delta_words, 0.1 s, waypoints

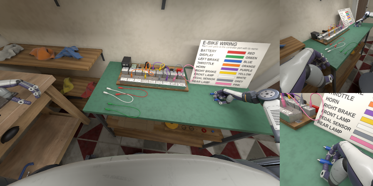R 524 541 356, -43 90 -3, -9 0 100, 1, tips 18 34 106, 20 57 107, 7 44 67, -10 40 59, -21 39 53. L -495 354 241, 50 84 -22, -61 15 -78, 24, tips 15 -28 124, 21 -66 125, 4 -66 125, -12 -67 122, -27 -69 109. Base. Camera 537, 0 79 61, 100 0 0

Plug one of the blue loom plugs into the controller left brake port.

R right 0 tipaway 1 ccw 1 close 1t500507496i501493496m500500497r500501498l500501498 L right 1 tipaway 0 close 1t500500500i500500499m500501500r500500500l500500500 B500500500
